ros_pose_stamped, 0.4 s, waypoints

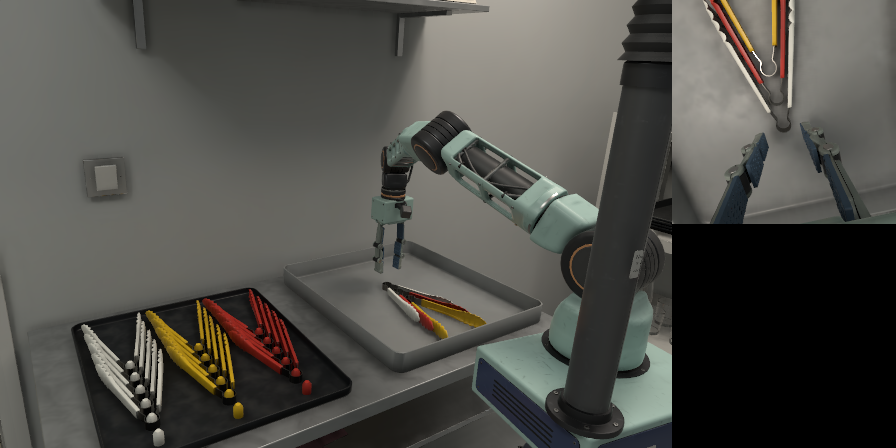R 688 5 82, 0 1 -100, -20 98 1, 50. Base. Camera -470 635 614, 88 -36 -31, -37 -93 3
pose: {position: {x: 0.6881, y: 0.0047, z: 0.0820}, orientation: {x: -0.102, y: 0.995, z: 0.004, w: 0.000}}
gripper: {position: 0.0498}
base: {forward: 0.0000, left: 0.0000, turn_left: 0.000}

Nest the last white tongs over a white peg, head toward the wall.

pose: {position: {x: 0.6884, y: 0.0047, z: 0.0313}, orientation: {x: -0.098, y: 0.995, z: 0.000, w: 0.001}}
